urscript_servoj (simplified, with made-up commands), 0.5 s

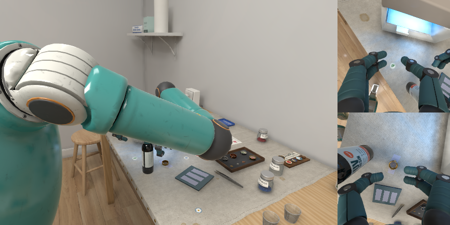R joints 53 53 -35 104 64 -101 50, 462 -250 814, -1 0 -100, 100 -5 -1, 39, tips 0 -29 129, 12 27 130, -12 27 130. L joints 87 16 -75 100 -143 95 25, 462 -100 854, 56 -4 -83, 22 -96 19, 31, tips 0 25 145, 12 -23 147, -12 -23 147. Torso joints 452. Base. Camera -203 -515 1226, 88 34 -33, 36 -93 1
right: servoj([0.9205, 0.9237, -0.6023, 1.8143, 1.1251, -1.7682, 0.8806])
right: rq_move(175)
right: set_thumb([0.000, -0.029, 0.129])
right: set_index([0.012, 0.027, 0.130])
right: set_middle([-0.012, 0.027, 0.130])
left: servoj([1.5116, 0.2766, -1.3105, 1.7460, -2.5019, 1.6567, 0.4314])
left: rq_move(193)
left: set_thumb([0.000, 0.025, 0.145])
left: set_index([0.012, -0.023, 0.147])
left: set_middle([-0.012, -0.023, 0.147])
set_torso([0.452])
set_base([0.000, 0.000, 0.0000])

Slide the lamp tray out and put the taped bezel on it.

right: servoj([0.9082, 0.9203, -0.6084, 1.8099, 1.1128, -1.7507, 0.8756])
left: servoj([1.5403, 0.2782, -1.3437, 1.7346, -2.4771, 1.6413, 0.4774])
left: rq_move(194)
left: set_thumb([0.000, 0.024, 0.146])
left: set_index([0.012, -0.023, 0.146])
left: set_middle([-0.012, -0.023, 0.146])
set_base([0.000, 0.000, -0.0004])
